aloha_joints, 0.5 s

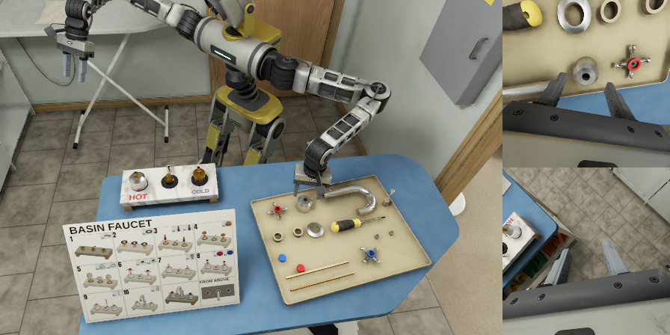R joints 138 65 -123 102 -78 70 20, 498 -318 296, 46 12 -88, 24 -97 0, 52. L joints 93 114 -101 121 -95 83 40, 235 483 84, 0 0 -100, 53 -85 0, 65. Torso joints 434. Base. Camera 922 748 1040, -52 -38 -76, -63 77 5
[1.615, 1.985, -1.762, 2.114, -1.664, 1.449, 0.696, 0.59, 2.416, 1.127, -2.154, 1.788, -1.370, 1.224, 0.357, 0.47, 0.434, 0.000, 0.000, 0.000]

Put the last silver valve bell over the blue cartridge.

[1.563, 1.955, -1.865, 2.090, -1.721, 1.306, 0.714, 0.59, 2.416, 1.128, -2.154, 1.789, -1.370, 1.224, 0.357, 0.47, 0.434, 0.000, 0.000, 0.000]
